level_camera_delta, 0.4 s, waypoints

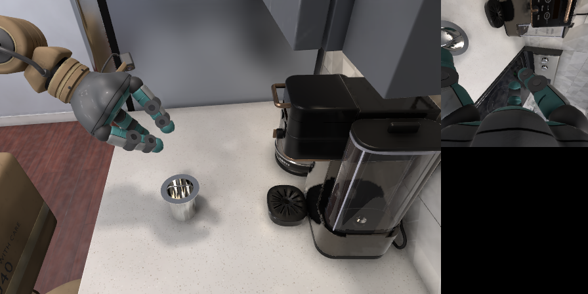R -109 292 357, 79 60 -12, 38 -64 -67, 67, tips 0 -96 108, 16 9 123, -16 9 123. Camera 572, -2 67 74, 100 3 0

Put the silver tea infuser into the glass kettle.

R490535535463456502499t500498500i500500500m500500500
